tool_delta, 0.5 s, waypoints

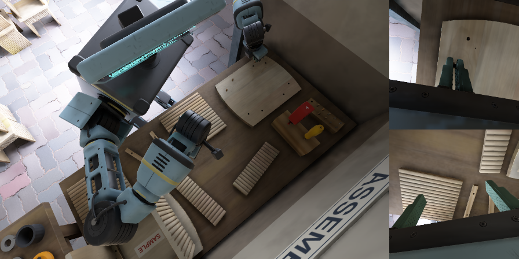R -31 680 174, 0 100 0, -47 0 -88, 110. L 256 808 653, 29 94 18, 55 -1 -84, 6. Base. Camera 880, -6 94 33, 100 6 0

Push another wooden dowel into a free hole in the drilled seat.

R500500500 L489502513500500500494 B500500500
